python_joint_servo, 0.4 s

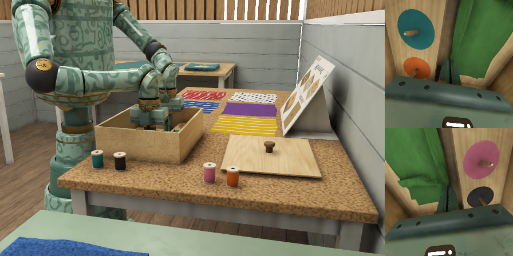R joints 34 39 -51 97 80 -107 -13, 415 -237 831, 1 0 -100, 100 1 1, 2. L joints 53 -3 -78 67 78 -103 10, 414 -59 830, 0 0 -100, -100 -1 0, 2. Torso joints 403. Base. Camera 805 -1220 1202, -24 93 -29, 97 25 0
right.servo_j([0.586, 0.674, -0.892, 1.701, 1.399, -1.865, -0.233])
right.gripper.move(0.002)
left.servo_j([0.917, -0.058, -1.353, 1.163, 1.368, -1.803, 0.170])
left.gripper.move(0.002)
torso.move(0.403)
base.move(0.000, 0.000, 0.000)

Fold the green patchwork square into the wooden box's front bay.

right.servo_j([0.586, 0.676, -0.891, 1.700, 1.398, -1.863, -0.236])
right.gripper.move(0.012)
left.servo_j([0.917, -0.060, -1.354, 1.159, 1.365, -1.801, 0.167])
left.gripper.move(0.017)
